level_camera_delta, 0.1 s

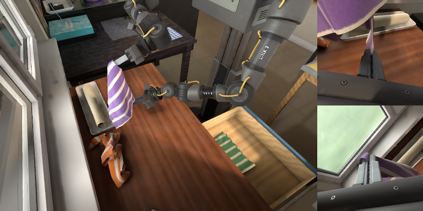R -179 420 578, -87 42 -24, -3 45 89, 2. L -136 696 626, -88 47 6, 7 0 100, 2. Camera 1606, -1 76 65, 100 1 0

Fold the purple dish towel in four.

R501499498500500500498 L494500503500496500499
